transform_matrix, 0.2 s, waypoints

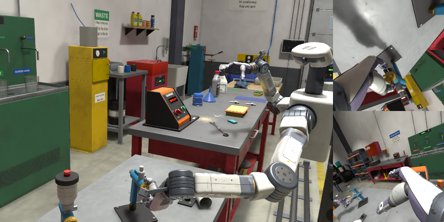R 451 -77 470, -1 90 -43, 94 16 31, 96, tips 15 -12 123, 21 106 124, 4 106 125, -13 107 122, -28 104 102. L 440 698 152, 85 -53 0, -1 0 100, 36, tips 15 -21 124, 24 -72 126, 6 -72 126, -10 -40 66, -21 -39 59. Base. Camera -91 1501 654, 49 -84 -24, -86 -52 5
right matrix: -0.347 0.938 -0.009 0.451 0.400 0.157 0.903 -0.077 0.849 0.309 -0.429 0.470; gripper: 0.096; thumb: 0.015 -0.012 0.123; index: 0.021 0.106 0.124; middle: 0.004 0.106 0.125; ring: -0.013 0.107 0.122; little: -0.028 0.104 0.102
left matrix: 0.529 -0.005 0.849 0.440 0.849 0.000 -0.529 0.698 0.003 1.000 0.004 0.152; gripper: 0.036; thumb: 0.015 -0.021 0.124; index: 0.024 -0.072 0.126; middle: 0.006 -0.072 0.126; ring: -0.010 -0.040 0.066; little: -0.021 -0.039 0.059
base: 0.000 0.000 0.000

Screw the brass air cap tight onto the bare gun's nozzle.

right matrix: -0.347 0.938 -0.010 0.451 0.399 0.157 0.903 -0.077 0.849 0.309 -0.429 0.470
left matrix: 0.518 0.107 0.849 0.439 0.831 0.174 -0.529 0.698 -0.204 0.979 0.001 0.153; gripper: 0.035; index: 0.024 -0.070 0.126; middle: 0.006 -0.070 0.126
